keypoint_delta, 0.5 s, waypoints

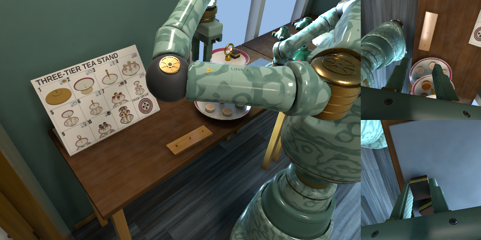R 441 725 1016, 1 100 0, -71 0 70, 28. L 59 377 680, 0 100 0, -57 0 82, 41. Base. Camera 752, 0 67 74, 100 0 0

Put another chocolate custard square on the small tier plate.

R491460494496501502503501496 L499500500500500501501500501 B500500500
